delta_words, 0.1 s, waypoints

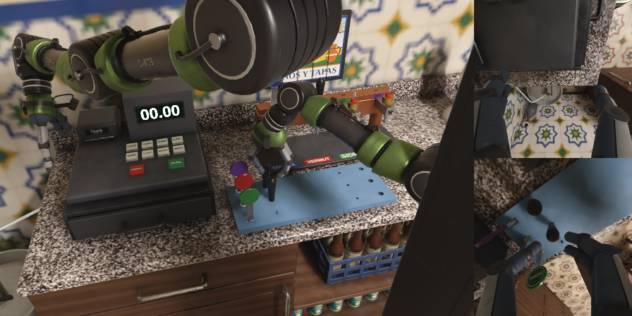R 67 652 808, 5 100 -2, 97 -5 -22, 36, tips 0 -27 146, 12 26 147, -12 25 146. L -478 537 785, 0 100 0, 9 0 -100, 126, tips 0 75 145, 12 -74 147, -12 -74 147. Base. Camera 1687, -2 60 80, 100 4 0

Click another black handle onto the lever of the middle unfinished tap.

R down 28 tipright 1 close 1t500502500i500498500m500498500 L right 0 ccw 1 B500500500
